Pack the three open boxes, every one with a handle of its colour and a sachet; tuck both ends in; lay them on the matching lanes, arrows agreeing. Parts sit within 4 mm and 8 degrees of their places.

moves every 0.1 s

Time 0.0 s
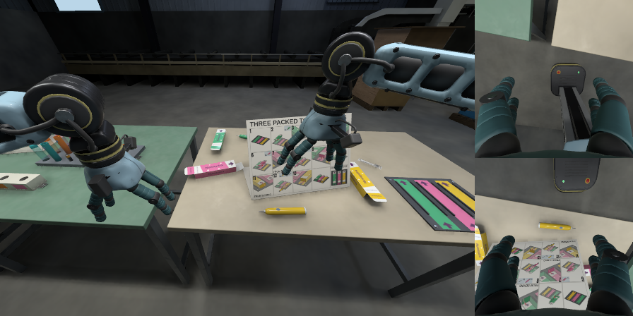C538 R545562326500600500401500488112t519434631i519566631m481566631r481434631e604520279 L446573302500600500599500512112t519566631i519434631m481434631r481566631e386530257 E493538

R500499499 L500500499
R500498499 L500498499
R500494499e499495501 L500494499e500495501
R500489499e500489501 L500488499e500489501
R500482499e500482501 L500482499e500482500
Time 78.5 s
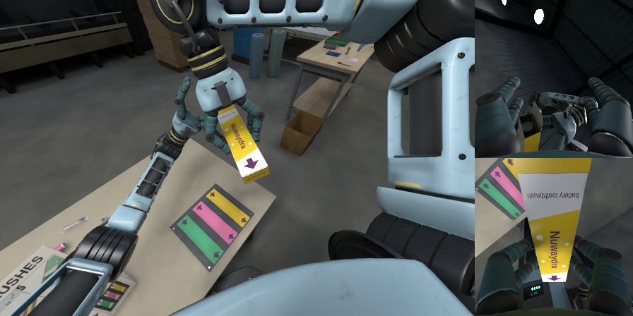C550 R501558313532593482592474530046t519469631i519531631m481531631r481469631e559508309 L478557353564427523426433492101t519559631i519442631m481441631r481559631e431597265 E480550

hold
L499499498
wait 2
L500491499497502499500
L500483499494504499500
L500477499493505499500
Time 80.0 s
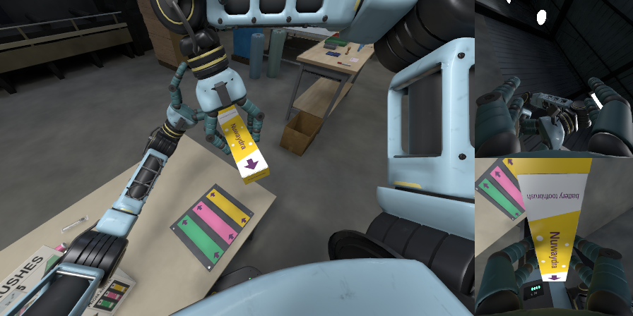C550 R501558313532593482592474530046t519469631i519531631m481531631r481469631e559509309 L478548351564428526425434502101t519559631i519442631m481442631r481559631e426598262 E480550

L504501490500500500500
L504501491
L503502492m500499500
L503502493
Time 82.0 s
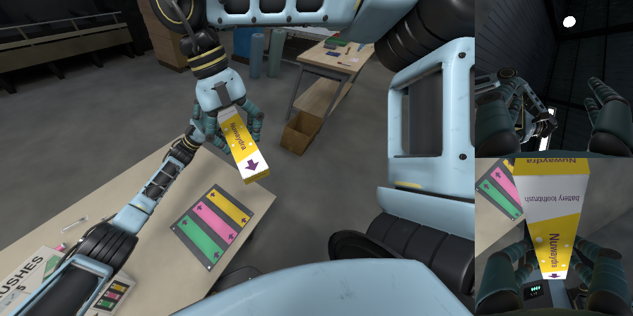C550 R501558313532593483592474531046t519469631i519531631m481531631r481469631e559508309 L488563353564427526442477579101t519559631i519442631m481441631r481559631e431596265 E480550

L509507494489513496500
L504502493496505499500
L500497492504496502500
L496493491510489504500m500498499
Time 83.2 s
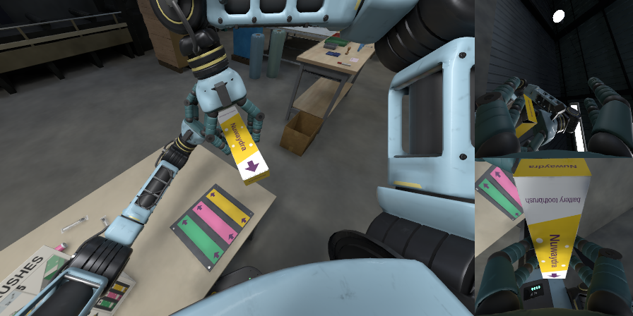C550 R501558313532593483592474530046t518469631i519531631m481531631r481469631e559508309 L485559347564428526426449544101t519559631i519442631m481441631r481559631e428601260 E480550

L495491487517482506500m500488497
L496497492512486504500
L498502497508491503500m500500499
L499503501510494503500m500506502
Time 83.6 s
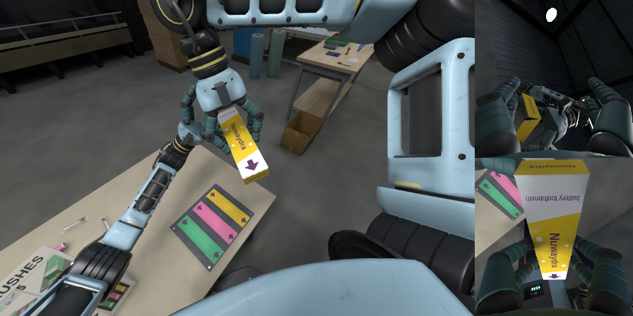C550 R501558313532593482592474530046t519469631i519531631m481531631r481469631e559509310 L484558345564428526423441526101t519559631i519442631m481434629r481559631e428603257 E480550

L498500503514494504500m500508502
L497495503515493505500e502487515
L496491501514493505500
L496490499512494504500
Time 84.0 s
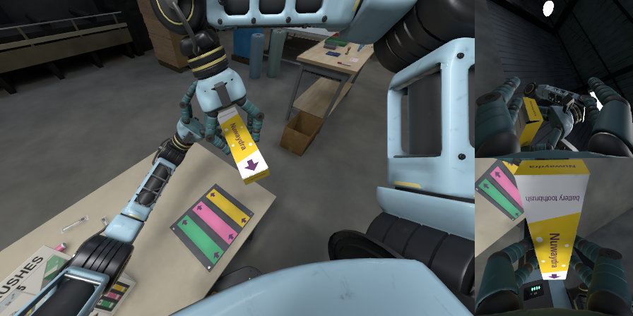C550 R501558313532593482592474530046t519469631i519531631m481531631r481469631e559509309 L484557346566428519425435511101t519559631i519442631m481440631r481559631e428601260 E480550

R500499498 L496489497512495503500
L497489495511495503500
L498489493510495503500
L499490492509495502500
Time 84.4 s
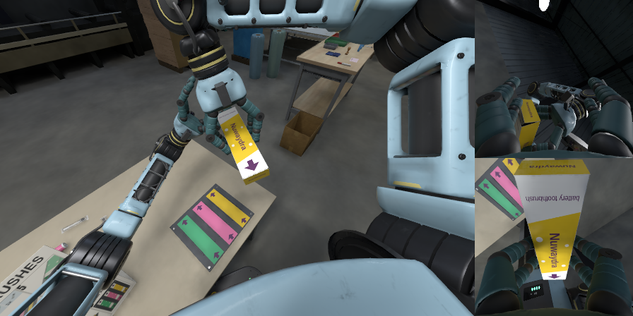C550 R501558313532593482592474530046t519469631i519531631m481531631r481469631e559509309 L483554345568428515427432500101t519559631i519442631m481441631r481559631e428599262 E480550

L499491490509496502500
L500493489
L501495488504498501500
L502497489
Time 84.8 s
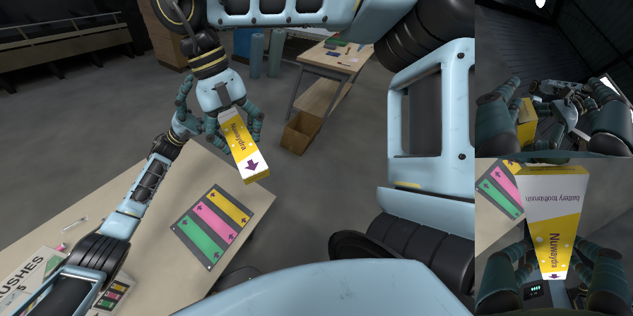C550 R501558313532593482592474530046t519469631i519531631m481531631r481469631e559509309 L483552342568428512428431493101t519559631i519442631m481441631r481559631e427599261 E480550

L502498490
hold
L500499496
L495501503
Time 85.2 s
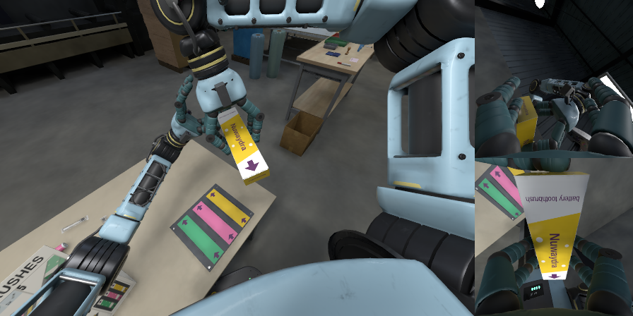C550 R501558313532593482592474530046t518469631i519531631m481531631r481469631e559509310 L483552341568428513428431492101t519559631i519442631m481441631r481559631e427600260 E480550

L489503510
L480506513m500501501
L473511514
L469521508
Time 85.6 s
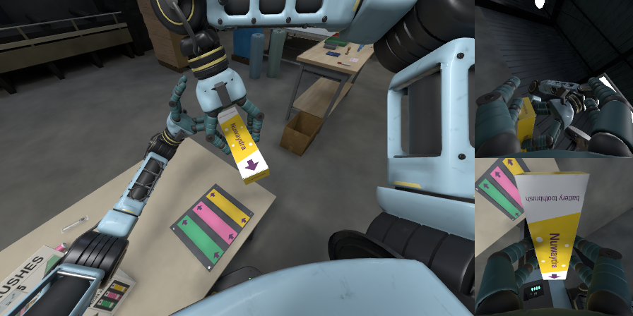C550 R501558313532593482592474530046t519469631i519531631m481531631r481469631e559509309 L477554345568428512428431492101t519559631i519442631m481441631r481559631e426598262 E480550

L468529503
L472531498
L477528496
L486519496
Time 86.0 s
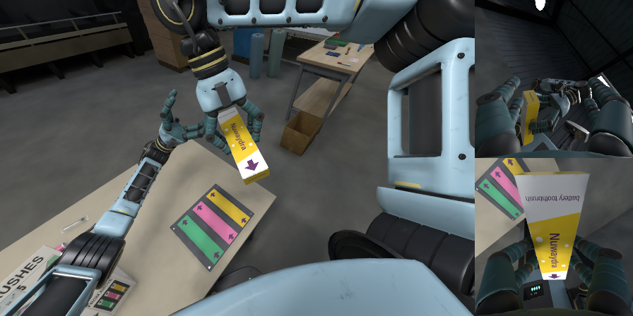C550 R501558313532593482592474530046t519469631i519531631m481531631r481469631e559509309 L469563345568428512428431492101t519559631i519442631m481442632r481559631e425598262 E480550

hold
L498504498
hold
hold
hold
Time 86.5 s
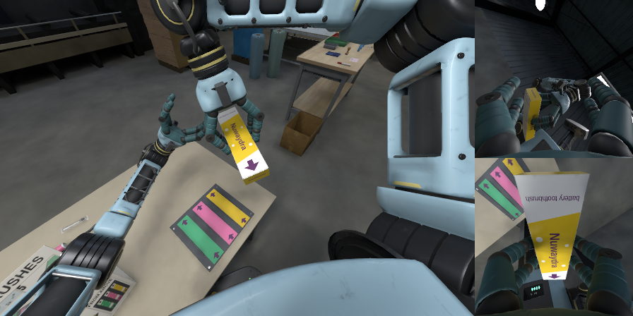C550 R501558313532593482592474530046t519469631i519531631m481531631r481469631e559509309 L468565345568428512428431492101t519559631i519442631m481442632r481559631e425598262 E480550

R498513497500510499500 L485496493495495511500
R497527495500521499500e500505504 L471494488491489523500
R495538493499530498500 L462493483487480530500
R493542492499534498500 L461494480486473531500
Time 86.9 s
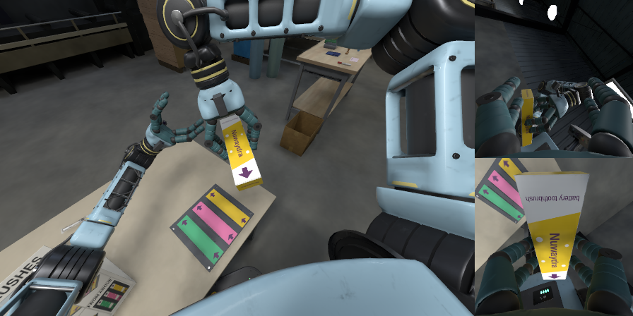C550 R500564312530593477595473516046t519469631i519531631m481531631r481469631e559510310 L462564343578442523442419492101t519559631i519442631m481442632r481559631e412599253 E480550

R493543492499535499500 L465495480486466529500
R495545493500535499500 L470496481485462528500
R497545493500536500500 L476497482484460526500
R498544494499535500500e507511506 L480497482483460523500
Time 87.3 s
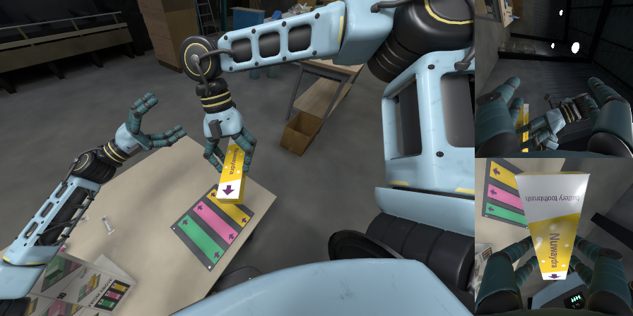C550 R499578310521592467594471481046t519469631i519531631m481531631r481469631e561514313 L452564339576473560473404492101t519559631i519442631m481442632r481559631e392592233 E480550

R497539494499531500500 L484497482485464518500
R497533495499527500500 L485497483487468513500e459407476
R498528496500523500500 L483498484488472509500e474415485
R498528496500523500500 L481500485485471508500e485428490
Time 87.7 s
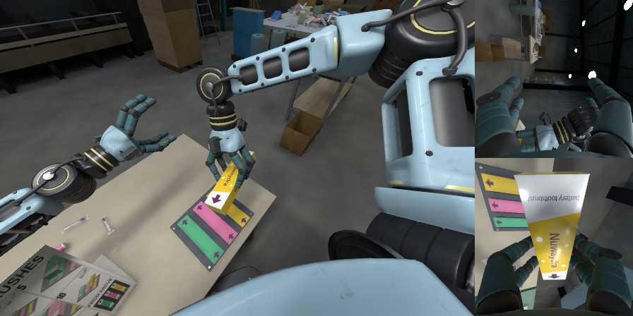C550 R497589309510591461583470453046t519469631i519531631m481531631r481469631e563516315 L448563335553495585491400500101t519559631i519442631m481442632r481559631e378566224 E480550

R498533495500526500500 L481504483480466509500e492442498
R497539494499531500500e511518508 L483507480474462509500e499455510
R497543493499534500500e514524510 L485510476470459508500e504464526
R497544493499535500500e517530511 L487511475468459506500e509468542
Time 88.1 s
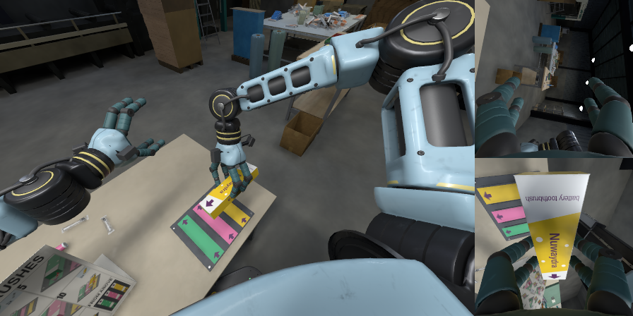C550 R496600307499591459566469431046t519469631i519531631m481531631r481469631e566520317 L441564331518517597493402518101t519559631i519442631m481442632r481559631e376551225 E480550

R496544493499535501500e518533511 L488510475467458503500e515468554
R496545493499536501500e517532509 L487508475468458500500m500499499e521469559
R496545492499536501500e516531507 L487506476469458496500e526471559
R496545492499536501500e515531506 L487505476471457493500
